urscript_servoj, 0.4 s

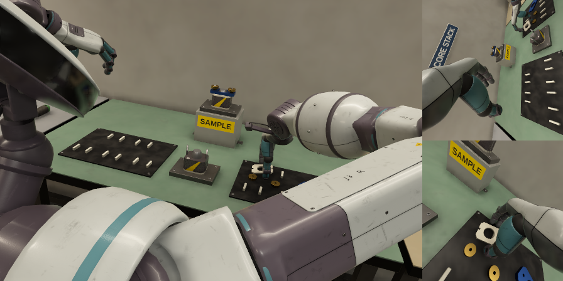R joints -25 130 52 103 76 -43 49, 836 -245 886, 1 0 -100, 98 20 1, 68, tips 21 14 153, 34 102 155, 9 102 155. L joints 151 74 -86 125 78 -65 0, 684 298 1145, 50 27 -82, -65 75 -15, 68, tips 22 -14 154, 30 -102 155, 6 -102 155. Torso joints 286. Base. Camera -98 -341 1412, 86 27 -44, 34 -94 9
servoj([-0.4346, 2.2739, 0.9021, 1.7905, 1.3337, -0.7474, 0.8501]) # right
rq_move(110) # right
set_thumb([0.021, 0.014, 0.153]) # right
set_index([0.034, 0.102, 0.155]) # right
set_middle([0.009, 0.102, 0.155]) # right
servoj([2.6334, 1.2830, -1.4936, 2.1840, 1.3584, -1.1359, -0.0051]) # left
rq_move(110) # left
set_thumb([0.022, -0.014, 0.154]) # left
set_index([0.030, -0.102, 0.155]) # left
set_middle([0.006, -0.102, 0.155]) # left
set_torso([0.286])
set_base([0.000, 0.000, 0.0000])

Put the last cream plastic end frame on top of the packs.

servoj([-0.4341, 2.2734, 0.9012, 1.7927, 1.3284, -0.7468, 0.8543]) # right
rq_move(140) # right
set_thumb([0.021, 0.023, 0.153]) # right
set_index([0.034, 0.096, 0.155]) # right
set_middle([0.009, 0.097, 0.155]) # right
rq_move(109) # left
set_middle([0.006, -0.103, 0.155]) # left
set_base([0.000, 0.000, -0.0002])
